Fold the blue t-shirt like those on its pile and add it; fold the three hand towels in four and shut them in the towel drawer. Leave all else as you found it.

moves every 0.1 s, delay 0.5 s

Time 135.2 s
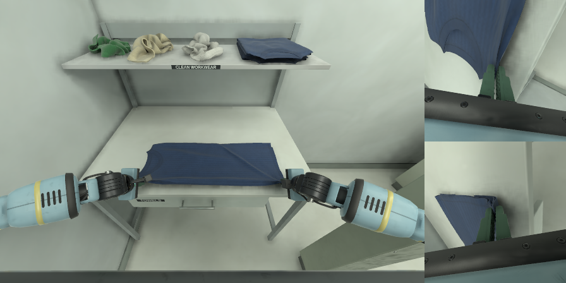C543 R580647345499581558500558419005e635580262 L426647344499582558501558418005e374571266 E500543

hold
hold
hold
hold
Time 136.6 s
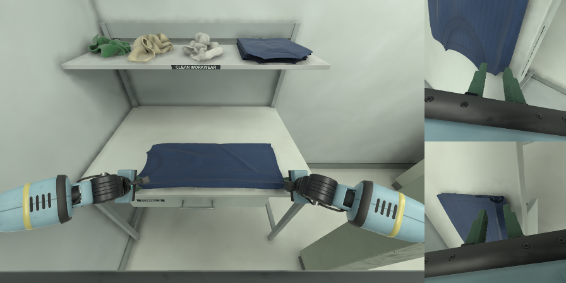C543 R580643340499582557500557418028e637577259 L426643339499582558502558418028e371567264 E500543

R500489499e503493501 L500489499
R500492499e502494502 L500492500
Re501497501
hold
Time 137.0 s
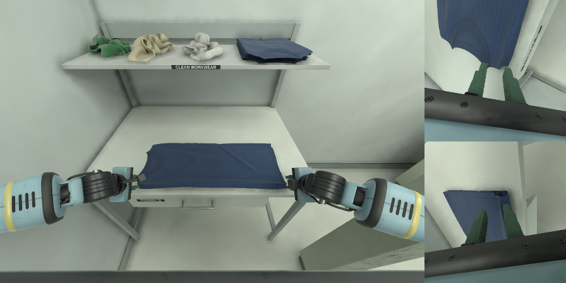C543 R580635339499582558500558418028e639574258 L426635337499582558502558418028e369564262 E500543

R500500500 L500500500
hold
hold
R498500499500501500500 L502500500499502501500
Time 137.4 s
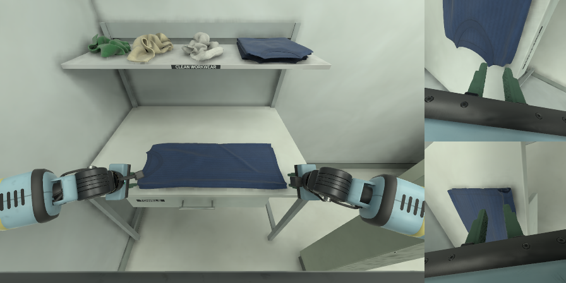C543 R580631338499582557501557418028e640571258 L427631337499582558501558418028e369563261 E500543

R495500498499503501503 L504500501498503501503
R493501496498504502500 L506500502498504502500
R491501495498505503503 L508500503498505502500
R489500494497506503500 L511501503497506503500
R487500493497507503500 L512501503497507504503
R485501492497508504500 L513501503496508504500
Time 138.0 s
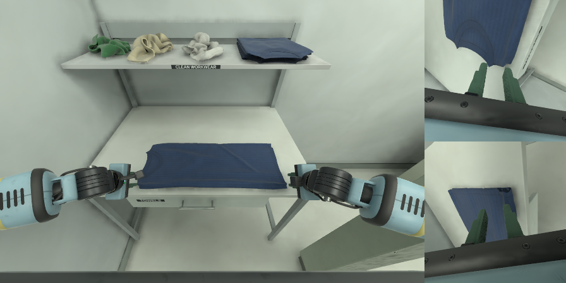C543 R580631338500582557500557418028e640571258 L427631337499582557500557418028e369563261 E500543

R484501491496509504505 L515500503496509504500
R482501490495510505500 L517500503495510504500
R480501489495511505503 L517501504495511505505
R478501488495512505500 L519501504495512506500
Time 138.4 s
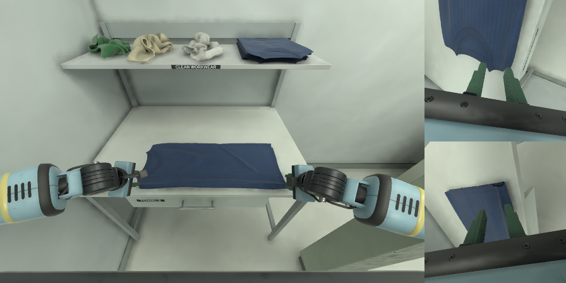C543 R575631335501584554490554416032e637574262 L431632338501584554491553416034e371563266 E500543

R477501487495512506503 L521501503494512506503e516496521
R477502485494512506500 L523500503494513506500e518495522
R476502484494513506503 L523501503494513506504e519496521
R474502484494514507500 L524502502493514506500
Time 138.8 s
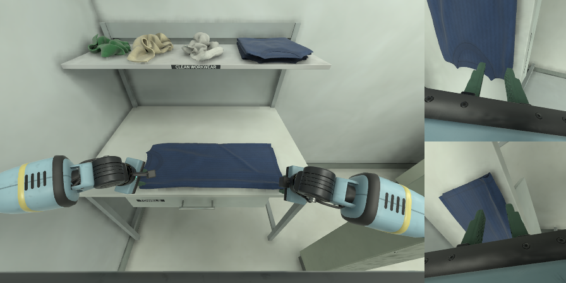C543 R568632331503588548474547415040e633579266 L438632339503588547475546415039e376563272 E500543

R472501484493514507504 L526500503493514506503
R472502483493514507500 L526501502493514507500
R472502482494514506503 L527501502494515507504
R472502482494515505500e477513511 L527502501494515505500
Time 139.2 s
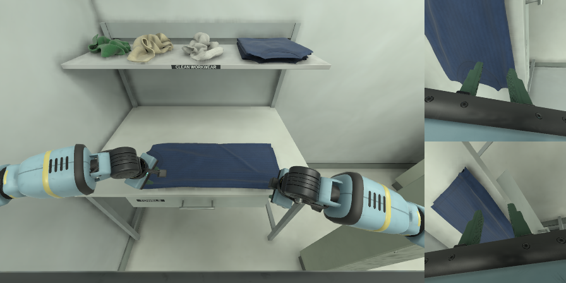C543 R559632325503591540458538418043e628583270 L446632341503592540457537418042e381562280 E500543

R472502482495516504503e478505516 L528502500494516503503
R472503482495516503500e478499518 L528502500495516503500
R473503482495516503503e478497518 L528503501495516502503
R474504482495516503500e478497518 L528504501495516502500
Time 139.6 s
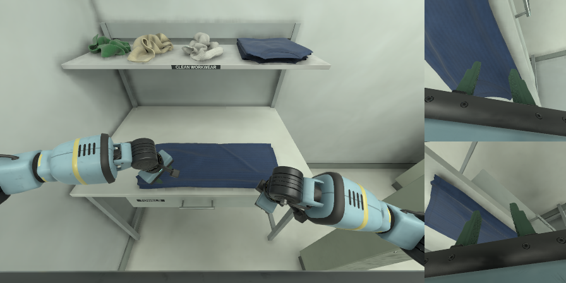C543 R546633317501596529435522428053e616592275 L459633342501596528435522427053e395561292 E500543

R474506482495516502503e478497517 L528505499495515502503
R474505482495515502500e478495516 L528504499496515502500
R475505482495514502500e479494514 L526505500496514501500
R477506483496514502500e480497511 L524507499496513501500
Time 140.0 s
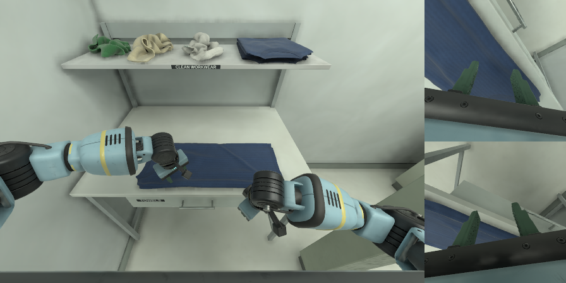C543 R535634309502598521420514442056e609594280 L469634343501598520420513442056e403561297 E500543

R478505484496513502505e481499509 L523506499496512502504
R479505485496511502500e483499508 L522505499496511502500
R481505486497511502500e484498507 L521505499497511501500
R483505488497510502500e485502503 L519504500498510501500
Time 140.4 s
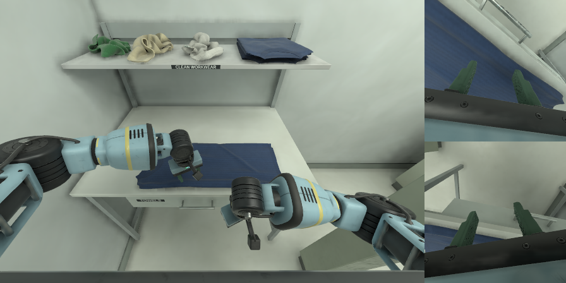C543 R522636300503599512407507464062e596591289 L483636343502599512407506465062e417562303 E500543

R484505489497508502500 L517504499498509501503
R487504490497507501500 L514504499498507501500
R489503491498506501503 L512502499498506501500
R491502493499505501500 L509502499498505501500
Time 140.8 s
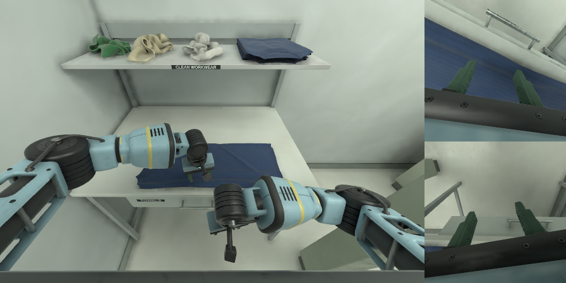C543 R512639293502600506402503482067e588591293 L493639343501600505402502482066e428564305 E500543

R493502495499504501500 L508502500499503500500
L504501500500502500500
R499500499 L501500500500501500500
hold
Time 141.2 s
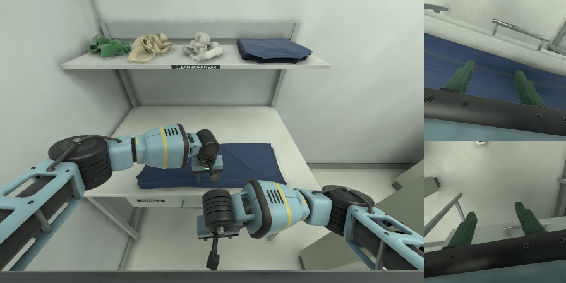C543 R507640289501600502400501493067e584593292 L500640342500600502400500494069e434565306 E500543

R500500500
hold
hold
B503500500
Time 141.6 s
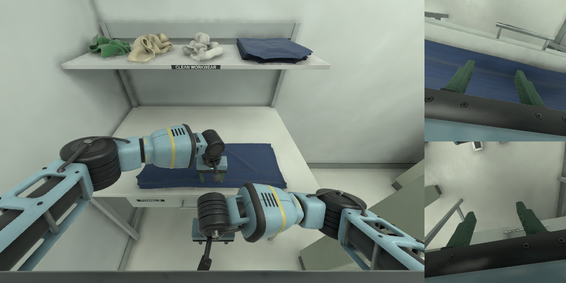C543 R504641286500600500400500499070e581595291 L503641342500600500400500500069e439565306 E500543

B512500500
B525500500
B539500500
B549500500
B556500500
B560500500
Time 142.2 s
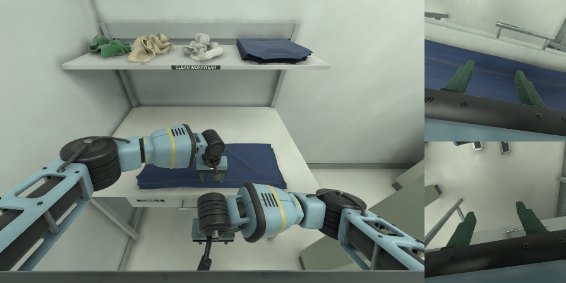C543 R504641286500600500400500499070e581595292 L503641342500600500400500499069e438565306 E500543

B561500500
B558500500
B553500499
B545500499
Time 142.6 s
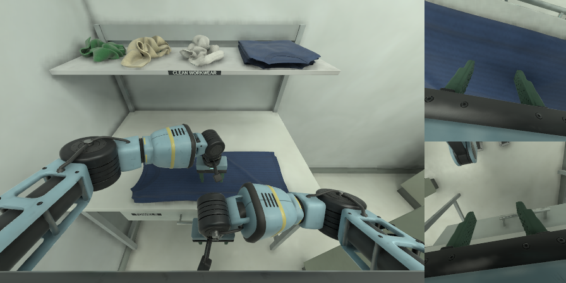C543 R504641286500600500400500499070e581595291 L503641342500600500400500499069e438565306 E500543

B534500500
B522500500
B509500500
hold
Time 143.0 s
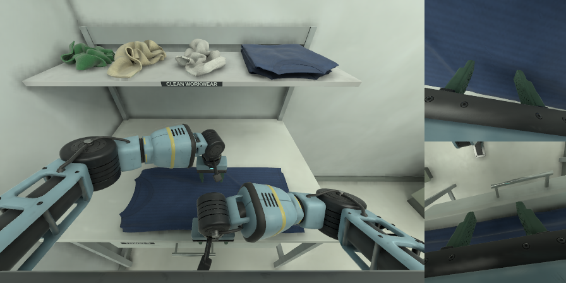C543 R504641286500600500400500499070e581595291 L503641342500600500400500499069e438565305 E500543

hold
hold
hold
hold
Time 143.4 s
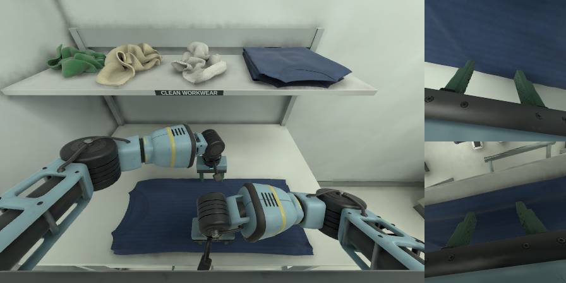C543 R504641286500600499400500499070e581595290 L503641342500600499400500499069e439565305 E500543

hold
hold
hold
hold
